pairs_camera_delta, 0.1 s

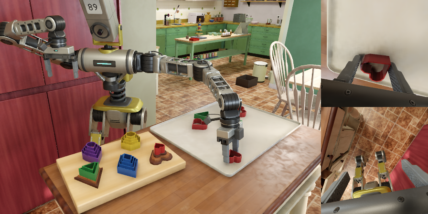R -421 -140 1053, -1 92 40, -99 -7 14, 110. L 263 180 909, 11 95 28, 68 -28 68, 60. Base. Camera 546, 1 -92 -40

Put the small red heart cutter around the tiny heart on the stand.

L: position x=+0 y=+0 z=+0 grip=-12 | base forward=+0 left=+0 turn_left=+0.0
